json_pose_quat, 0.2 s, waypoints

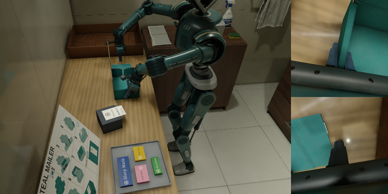R 483 -296 30, -1 1 -100, 4 -100 -1, 0. L 471 115 24, 46 2 -89, 5 -100 0, 9. Base. Camera 505 1235 986, -10 -75 -66, -99 13 1
{"right": {"position": [0.483, -0.296, 0.030], "rotation": [0.003, -1.000, -0.020, 0.004], "gripper": 0.000}, "left": {"position": [0.471, 0.115, 0.024], "rotation": [0.004, -0.971, -0.022, -0.239], "gripper": 0.009}, "base": [0.000, 0.000, 0.000]}

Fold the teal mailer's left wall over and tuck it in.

{"right": {"position": [0.483, -0.294, 0.015], "rotation": [0.003, -1.000, -0.020, 0.003]}, "left": {"position": [0.471, 0.115, 0.022], "rotation": [0.004, -0.970, -0.021, -0.244], "gripper": 0.007}}
